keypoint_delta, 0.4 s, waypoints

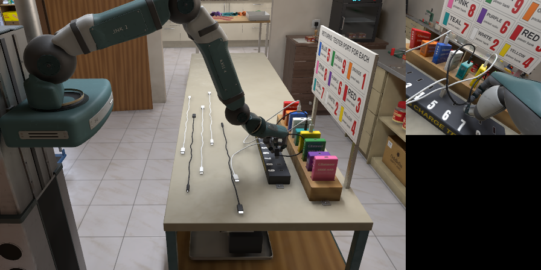R 246 572 1010, 18 94 28, 98 -19 1, 4, tips 17 34 124, 15 60 125, 7 45 63. Base. Camera 639, -1 45 89, 100 1 0

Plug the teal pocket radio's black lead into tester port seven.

R500499494505501496496502496t499506498i501493498m500500503 B500500500
